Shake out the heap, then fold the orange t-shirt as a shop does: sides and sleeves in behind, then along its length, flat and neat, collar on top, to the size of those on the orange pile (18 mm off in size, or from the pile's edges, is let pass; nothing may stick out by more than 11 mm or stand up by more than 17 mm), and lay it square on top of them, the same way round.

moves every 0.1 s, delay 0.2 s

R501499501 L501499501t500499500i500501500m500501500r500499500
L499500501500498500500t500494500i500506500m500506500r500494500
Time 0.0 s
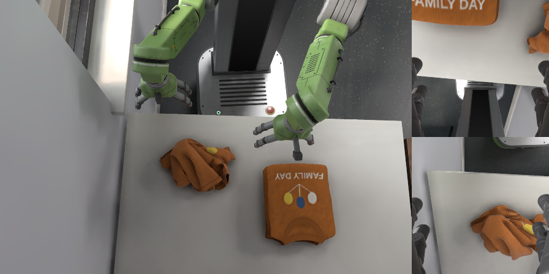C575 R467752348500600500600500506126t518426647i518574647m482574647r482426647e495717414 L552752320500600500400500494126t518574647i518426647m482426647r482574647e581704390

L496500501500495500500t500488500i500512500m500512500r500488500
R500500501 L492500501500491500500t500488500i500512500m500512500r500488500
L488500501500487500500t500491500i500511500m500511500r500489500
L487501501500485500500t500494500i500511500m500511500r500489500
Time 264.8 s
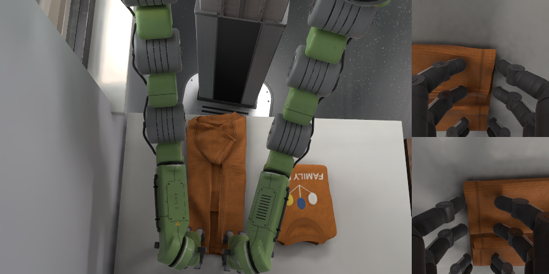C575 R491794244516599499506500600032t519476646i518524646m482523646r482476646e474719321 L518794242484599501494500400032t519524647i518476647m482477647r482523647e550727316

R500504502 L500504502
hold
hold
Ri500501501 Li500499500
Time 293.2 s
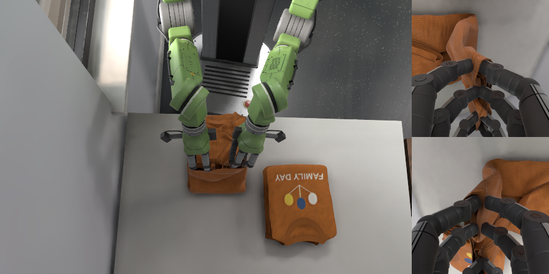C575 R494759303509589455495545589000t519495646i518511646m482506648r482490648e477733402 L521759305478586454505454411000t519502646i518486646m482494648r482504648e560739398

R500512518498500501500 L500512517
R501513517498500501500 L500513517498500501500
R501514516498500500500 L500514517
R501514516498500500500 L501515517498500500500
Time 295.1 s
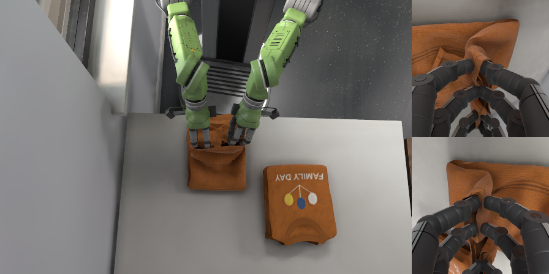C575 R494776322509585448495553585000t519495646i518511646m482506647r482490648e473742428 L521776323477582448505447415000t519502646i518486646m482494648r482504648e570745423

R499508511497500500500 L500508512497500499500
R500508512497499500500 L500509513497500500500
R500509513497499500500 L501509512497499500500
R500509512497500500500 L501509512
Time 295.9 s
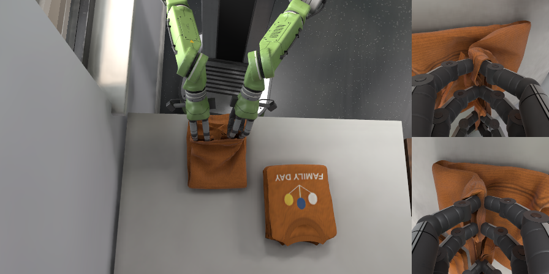C575 R494783329509581443495558581000t519495646i518510646m482506647r482490648e471744439 L521783331478579443505442418000t519502646i518486646m482494648r482504648e575744432

R499509512497500500500 L500508512
R500507509 L501507510498499500500
R500505507498499500500 L501506507
R500503504 L500503504499500500500
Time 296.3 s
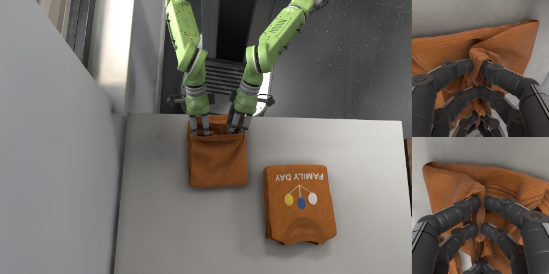C575 R494787334509580440494560579000t519495646i518510646m482506647r482490648e469744446 L521787336478577440505439421000t519502646i518486646m482494648r482504648e579744436

hold
hold
hold
hold
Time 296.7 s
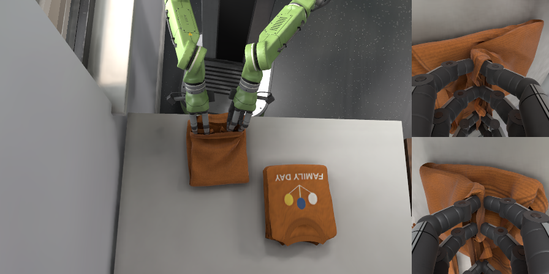C575 R494789335510579439494562578000t519495647i518510646m482506647r482490648e469744448 L521789337479576439506438421000t519502646i518486646m482494648r482504648e581744437

R500501501 L500501501
R500503501 L500502501
R500505501 L500504501
R500506501 L500505501
R500506502 L500505502
R500506502 L500505502
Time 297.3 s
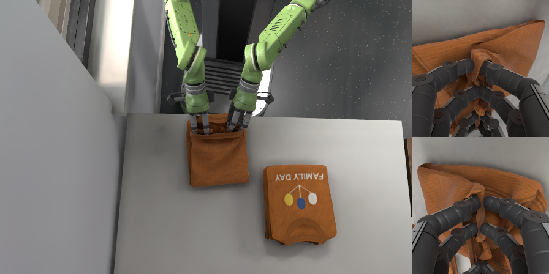C575 R494790336510579439494562578000t519495647i518510646m482506647r482490648e469744448 L521790338479576439505438422000t519502646i518486646m482494648r482504648e581744437

R500507502 L500505502
R500507501 L500505501
R500505501 L500504501
R500503501 L500503501
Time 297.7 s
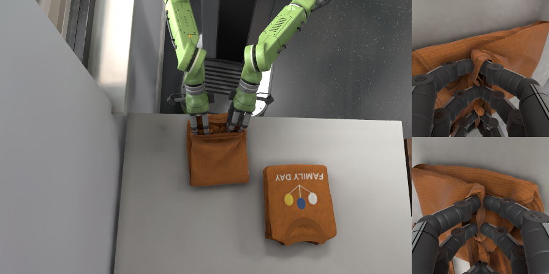C575 R494793336510579439494562578000t519495647i518510646m482506647r482490648e468744449 L521792338479576439505438422000t519502646i518486646m482494648r482504648e581744438

R500502501
hold
hold
hold
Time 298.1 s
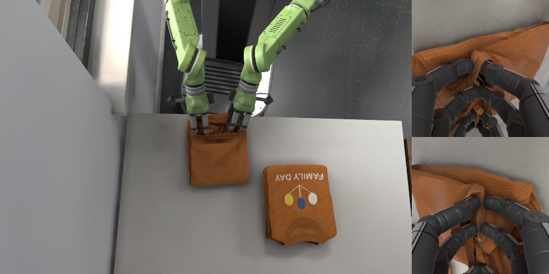C575 R494794336510579439494562578000t519495647i518510646m482506647r482490648e468744449 L521793338479576439506438422000t519502646i518486646m482494648r482504648e582744438

hold
hold
R501500500 L500501500
hold
hold
L501500501
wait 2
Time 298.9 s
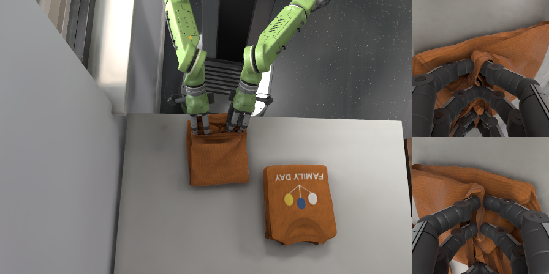C575 R494794336510579439494562578000t519495647i518510646m482506647r482490648e468744449 L521793338479576439506438422000t519502646i518486646m482494648r482504648e581744438

hold
hold
R500501500 L499501500
hold
L500501501
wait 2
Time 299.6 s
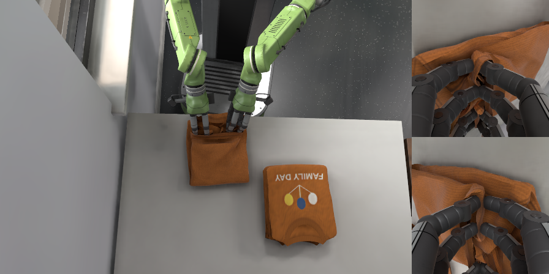C575 R494795336510579439494562578000t519495647i518510646m482506647r482490648e468744449 L521794338479576439506438422000t519502646i518486646m482494648r482504648e581744437

L500500500
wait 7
R500501500 L500501500
R500502500 L500502500
hold
hold
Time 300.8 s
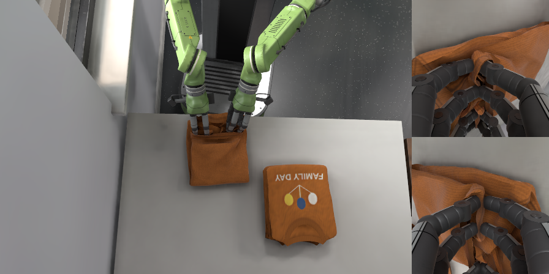C575 R494795336510579439494562578000t519495647i518510646m482506647r482490648e468744449 L521794338479576439505438422000t519502646i518486646m482494648r482504648e582744438

R500500501 L500500501
R500500503 L500500502
R500500504 L500501503
R500501505 L500501504
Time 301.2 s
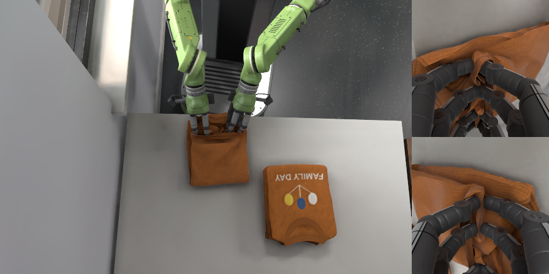C575 R494795336510579439494562578000t519495647i518510646m482506647r482490648e468744449 L521794338479576439505438422000t519502646i518486646m482494648r482504648e582744438

R500501505 L500501505
R500501506 L500501505
R500502506 L500501505
R500502506 L500501505
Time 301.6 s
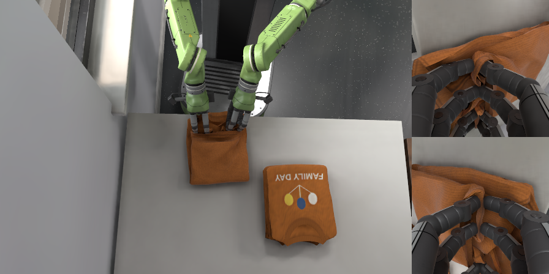C575 R494795338510578439494562578000t519495647i518510646m482506647r482490648e468744451 L521794340479576439505438422000t519502646i518486646m482494648r482504648e583743438

R499501505 L500501505
R499501505 L500502504
R500501505 L500502504
R500501504 L500501503
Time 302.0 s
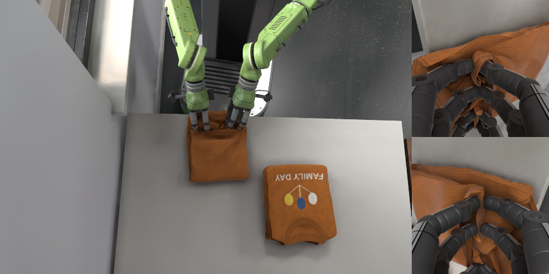C575 R494796340510578439494562578000t519495647i518510646m482506647r482490648e467743452 L521794341479576439505438422000t519502646i518486646m482494648r482504648e583743439

hold
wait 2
R500502502 L500501501
R500502503 L500501502
R500501504 L500501504
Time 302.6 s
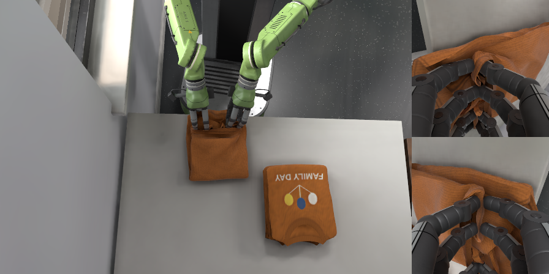C575 R494796341510578439494562578000t519495647i518510646m482506647r482490648e467743453 L521794342479576439505438422000t519502646i518486646m482494648r482504648e584743439

R500501506 L500501505
R500502506 L500501505
R500502506 L500501505
R500501507 L500501505
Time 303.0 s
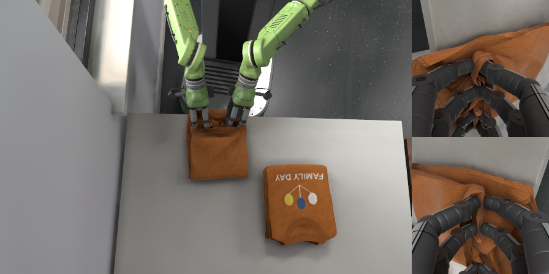C575 R494796342510578439494562578000t519495647i518510646m482506647r482490648e467743454 L521794343479576439505438422000t519502646i518486646m482494648r482504648e585743439

R499501507 L500502505
R499501507 L500501505
R500501506 L500501505
R500502506 L500501505
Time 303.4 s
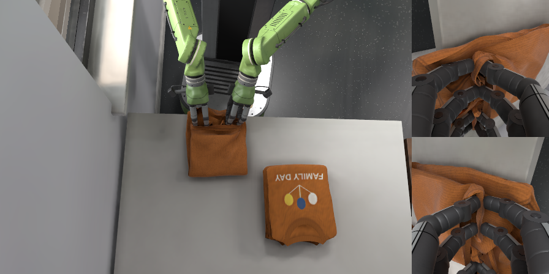C575 R493796344510578439494562578000t519495647i518510646m482506647r482490648e466742457 L521795345479576439505438422000t519502646i518486646m482494648r482504648e586743440

R500502506 L500501505
R500501507 L500501505
R500502507 L500501505
R500502506 L500501505
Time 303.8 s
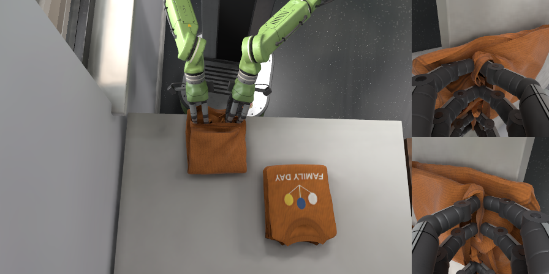C575 R493796346510578439494562578000t519495647i518510646m482506647r482490648e465742458 L521795347479576439505438422000t519502646i518486646m482494648r482504648e587742440

hold
R499501503 L500501502
hold
hold
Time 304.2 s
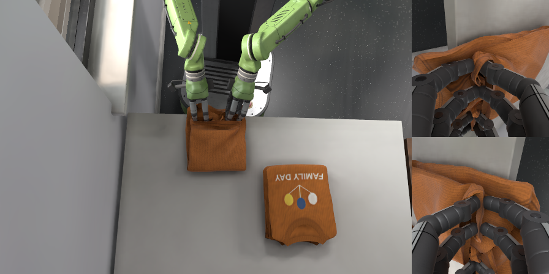C575 R493796348510578439494562578000t519495647i518510646m482506647r482490648e464741460 L521795348479576439505438422000t519502646i518486646m482494648r482504648e588742441

R500502501
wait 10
R500501501
R500499501t500520488i500471484m500469480r500532480 L500498500t500481488i500530484m500531480r500469479
R500496501t500507495i500485493m500486491r500516490 L500495500t500495495i500517493m500514491r500487491
R500493501t500493499i500502499m500505498r500499497 L500493501t500510499i500501499m500495497r500507497
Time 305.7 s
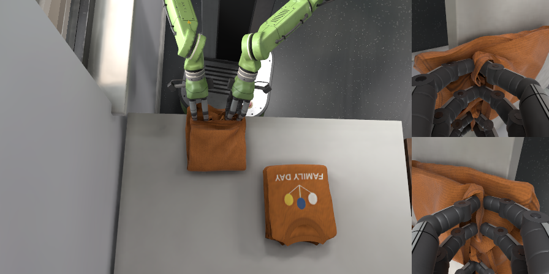C575 R493796349510578439494562578000t519495647i518510646m482506647r482490648e464741460 L520795348479576439505438422000t519502646i518486646m482494648r482504648e589742441

R500492501t500489500i500507501m500511500r500493499 L500492501t500514500i500496500m500489499r500513499
R500494502t500488500i500509501m500513500r500492500 L500494502t500514501i500494501
R500495502t500492501m500510501r500492501 L500495502t500509501
R500496503t500498500i500503500m500504500r500497500 L499497503t500502501
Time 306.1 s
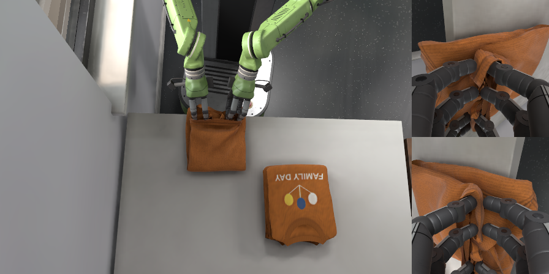C575 R493793349510579439494562578010t519487646i518513646m482512646r482487646e464741461 L521792349479576439506438421010t519513646i518487645m482489646r482511645e589742441

R500498504 L499498505t500499500
R500499506t500502499i500496499m500496499r500505499 L500498507
R500499508t500505498i500491497m500491497r500510497 L500498508
R500498510t500507498i500488496m500488496r500512496 L500499509
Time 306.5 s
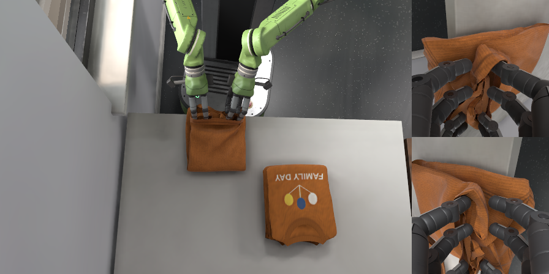C575 R493792351510579439494562578019t519482646i518517646m482518646r482483646e464740462 L520791350479576439506438421019t519518647i518483646m482483647r482516646e590741441

R500498511i500491497m500491497 L499499511
R499498512t500497502i500507502m500506502r500493502 L499498512
R499498513 L499497513
R500497514 L500497514
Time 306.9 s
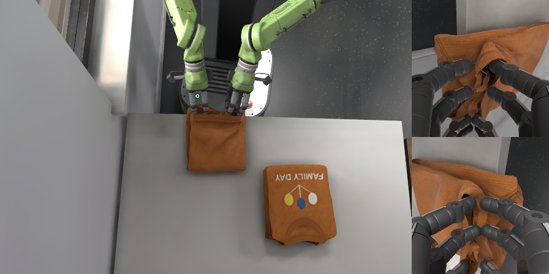C575 R493792355510579439494562578002t519489644i518507643m482508643r482493643e462739465 L520790354479576439506438422018t519517647i518483646m482483647r482517646e593740441

R500496514 L500497515
R499496514i500501501 L499497514
R499497513 L499497513
R500498511 L500497511
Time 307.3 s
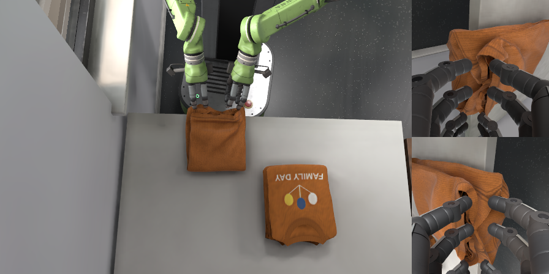C575 R492790360510578439494562578017t519484647i518517646m482517646r482484646e459737470 L520789360479576439506438422018t519517647i518483646m482483647r482517646e597739440

R500498508 L500497508
R500499505
R500499502
hold
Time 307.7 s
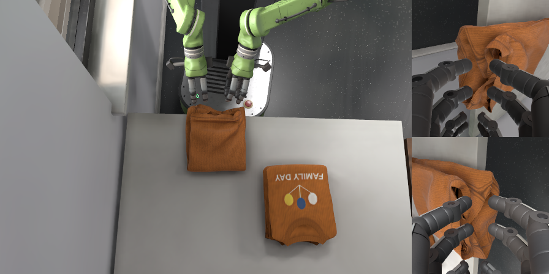C575 R492789364510579439494562578017t519483647i518517647m482517646r482483646e456735473 L520788364479576439506438422018t519517647i518483646m482483647r482517646e601738438

hold
Rt500497500i500503500m500503501r500497501 Lt500503500i500497500m500497500r500504500
R499501499500501500500t500491500i500508500m500508501r500491501 L501501500499500499500t500508500i500492500m500491500r500509500
R499502499499501500500t500486500i500514500m500514500r500486500 L503502499t500514500i500486500m500486500r500514500
R498503499498501500500t500483500i500517500m500517500r500483500 L504503499498499499500t500517500i500483500m500483500r500517500
R498503499t500482500i500519500m500519500r500481500 L504503499498499499500t500518500i500481500m500481500r500519500
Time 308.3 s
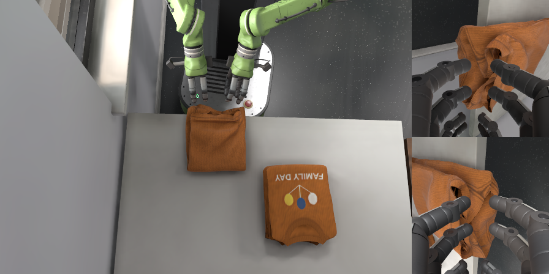C575 R492789365509579439494562578023t519480647i518519647m482519647r482481647e456735473 L520788364479576438505438422024t519520647i518480646m482481647r482519646e601738438

R498503499498501500500t500482500i500519500m500519500r500481500 L503503499498500499500t500518500i500481500m500481500r500519500
R499502498t500482500i500520500m500519500r500480500 L504503498498500499500t500518500i500481500m500480500r500520500
R499503498498500499500t500483500i500519500m500519500r500481500 L504503498498499498500t500517500i500482500m500482500r500518500
R498503498498500499500 L504503498
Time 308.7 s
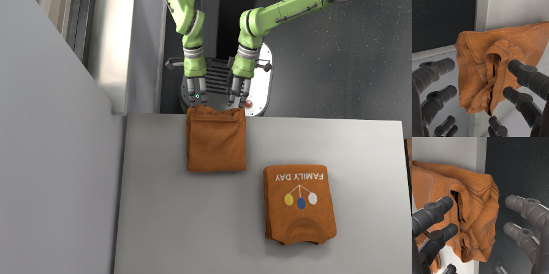C575 R491790364509577437495564577064t519459647i518539647m482539647r482461647e456735474 L521789363480575436505436423065t519541647i518460647m482460647r482540647e602738438

R498503499498501500500 L503502498498500499500
R498502499498501500500r500498499 L504502499498500499500
R498502499498501500500 L504503499
R498503499498501500500 L504503498499499499500
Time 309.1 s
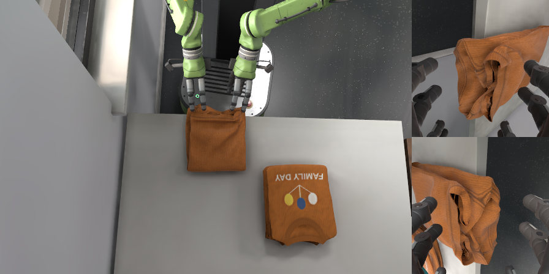C575 R491791363509575435496566575098t519443647i518557647m482557647r482443647e456735475 L523790363482573434504434425098t519558647i518443647m482443647r482557647e602738438

R498503499 L504503498498499498500
R498503499498501500500 L503502498
R498503498 L503503498498500499500
R498503498498500500500 L504503498498500499500
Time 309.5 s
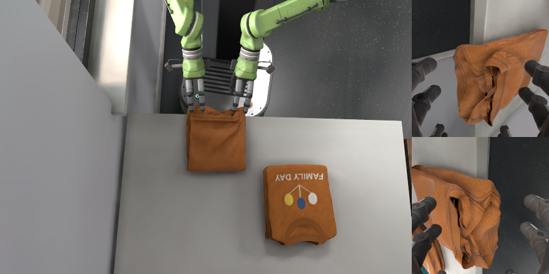C575 R490793363508573433497568574099t519442647i518558647m482558647r482442646e456735475 L525791362484572432503432427099t519558647i518442647m482443647r482557647e603737438

R498503499498500500500 L504503499498499499500
R498502499498501500500 L504502499498499499500
R498502499 L503502498498500499500
R498502498498501500500 L503503498498500498500
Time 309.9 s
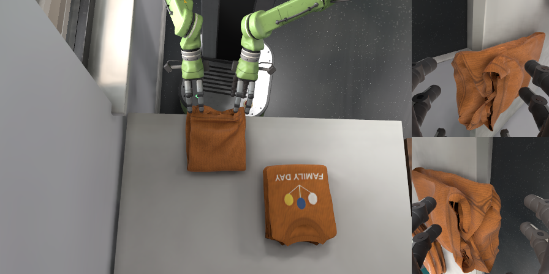C575 R489794362508572431497570572099t519442647i518558647m482558647r482442646e456735476 L526793361486571431503430428099t519558647i518442647m482443647r482557647e603737438

R498503499 L504503498
R499503499498500499500 L504503499498499499500
R498503499498501499500 L504502498498499499500
R498503499498501500500 L504503498498500499500
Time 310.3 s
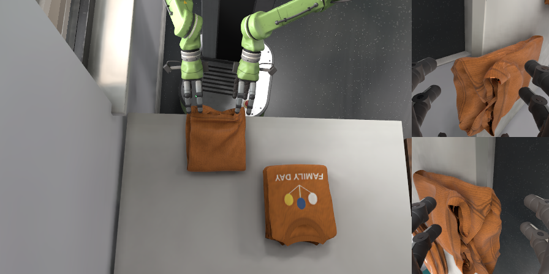C575 R488795361507570429498571570099t519442647i518558647m482558647r482442646e456735476 L528794360487569429501428430099t519558647i518442647m482443647r482557647e603737438

R498502498498501500500 L504503498498500499500
R498502498 L504503499498500498500
R498502498498501500500 L503502499
R498503499 L503502498498499499500
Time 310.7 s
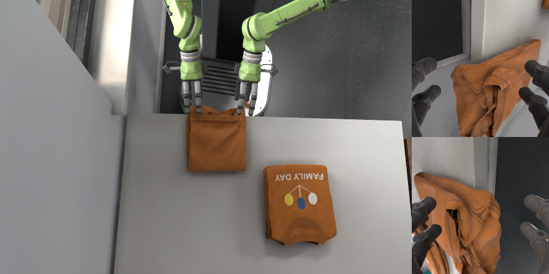C575 R488796361507568427500573568099t519442647i518558647m482558647r482442646e456735476 L529795360489567427501426432099t519558647i518442647m482443647r482557647e604737439

R499503499498500500500 L503503498498499499500
R498503499498500500500 L503503498498500499500
R498503499498501500500 L504503499498500499500
R498502499 L504502499
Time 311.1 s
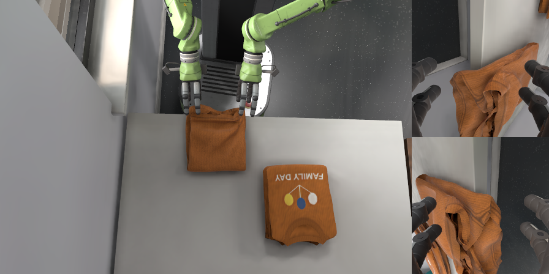C575 R487797360506566425500575566100t519442647i518558647m482558647r482442646e457735476 L531796359491566425500425434099t519558647i518442647m482443647r482557647e604737438

R499501499 L502501499499499499500
R500500497499500500500 L501501497
R500500495 L500500495
R500500492 L500500494
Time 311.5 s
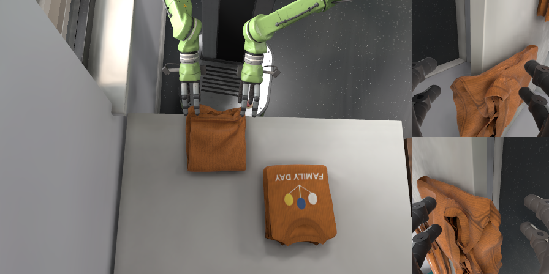C575 R486798360506565424501576565100t519442647i518558647m482558647r482442646e457735476 L532797358492564424499423436099t519558647i518442647m482442647r482557647e604737438

R500500490 L500500492
R501500489 L500500491
R501500489 L500500490
R501499488 L500499490
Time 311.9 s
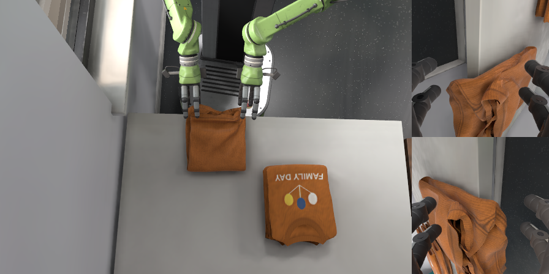C575 R486798357506564423501577564100t519442647i518558647m482558647r482442646e459736474 L532797356492564424499423436099t519558647i518442647m482442647r482557647e602738440

R501500488 L500499490
R501500490 L500499491
R500500492 L499500493
R500500496 L499500496
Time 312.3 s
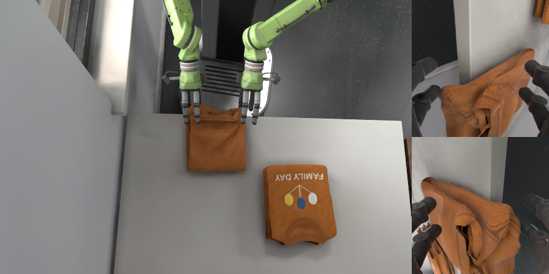C575 R487798352506564424501577564100t519442647i518558647m482558647r482442646e461738471 L532797352492564424499423436099t519558647i518442647m482442647r482557647e599739442

hold
hold
hold
R500498500 L500498500
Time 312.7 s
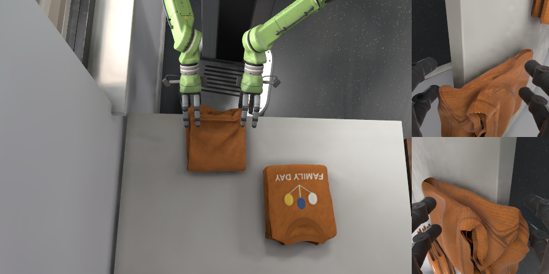C575 R487798350506564424501577564100t519442647i518558647m482558647r482442646e462739469 L532797350492564424499423436099t519558647i518442647m482442647r482557647e597739442

R500496500 L500496500
R500493500 L500493500
R500492500 L499491500
R501491500500500499500 L498491500
R501492500 L497491499500501500500
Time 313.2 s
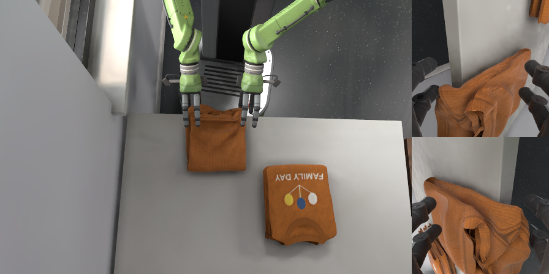C575 R487796349506564424501577564100t519442647i518558647m482558647r482442646e462739469 L532795350492564424499423436099t519558647i518442647m482442647r482557647e597739442

R501493500 L496492499
R501493499 L496493499
R501492499 L494493499
R501493499 L493494499
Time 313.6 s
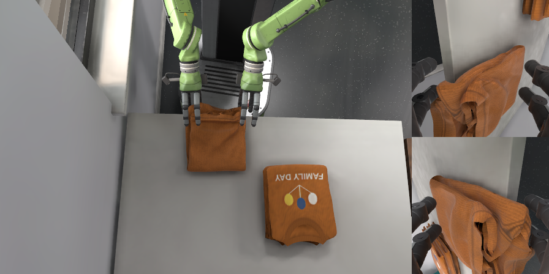C575 R487793350506564424501576564100t519442647i518558647m482558647r482442646e462738470 L531792349492564424499423436099t519558647i518442647m482442647r482557647e597739442

R501494500 L492495499
R501494500 L492496500
R501495500 L492496500
R501495499 L492497499
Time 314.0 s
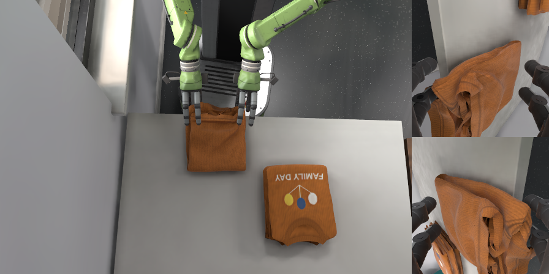C575 R488790349506564424501577564100t519442647i518558647m482558647r482442646e461738470 L528789349492564424499423436099t519558647i518442647m482442647r482557647e596740440

R501496499 L491497499
R501496499 L491498499
L492499500
R500498500 L495500500
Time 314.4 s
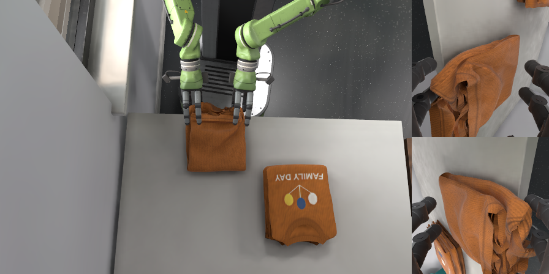C575 R488788349506564424501576564100t519442647i518558647m482558647r482442646e461738469 L524788349492564424499423436099t519558647i518442647m482442647r482557647e594741437

R500499500
L499499500
hold
hold
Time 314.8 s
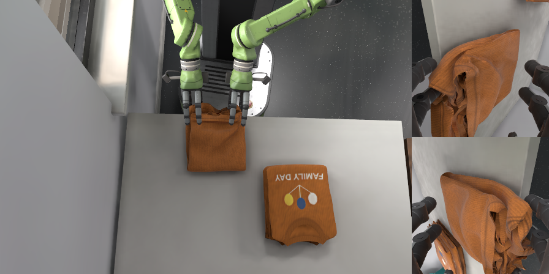C575 R488788349506564424501576564100t519442647i518558647m482558647r482442646e461738469 L522788348492564424499423436099t519558647i518442647m482442647r482557647e593741436

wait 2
R499500500 L502500500
R498500500 L505500501
R497500500 L508500501500499500500
R496499501 L509500501
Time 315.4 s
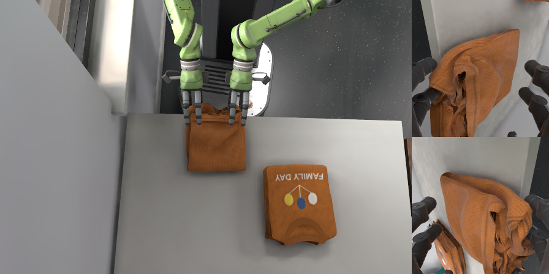C575 R488788349506564424501577564100t519442647i518558647m482558647r482442646e461738469 L523788348492564424499423436099t519558647i518442647m482442647r482557647e593741436

R495499500500500501500 L510500501
R494499500 L510500502
R494500500 L511501502
R494500500 L512501501
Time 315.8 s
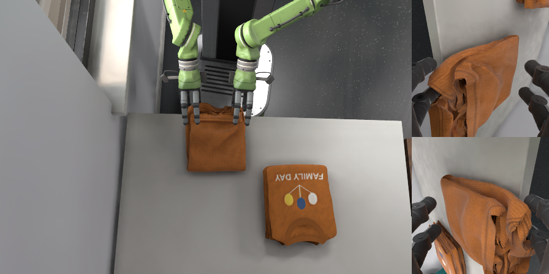C575 R486788349506564424501576564100t519442647i518558647m482558647r482442646e462738470 L526788349492564424499423436099t519558647i518442647m482442647r482557647e595740438

R495500500 L511502501
R495499500 L508502501
L506504501
L503506500
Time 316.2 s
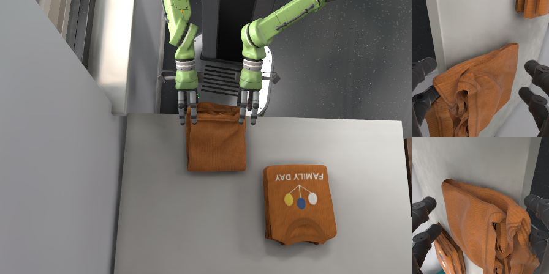C575 R484788349506564424501576564100t519442647i518558647m482558647r482442646e464738471 L531788349492564424499423436099t519558647i518442647m482442647r482557647e597739442

R499500500 L501509500
L500511500
L500512500
L500511500
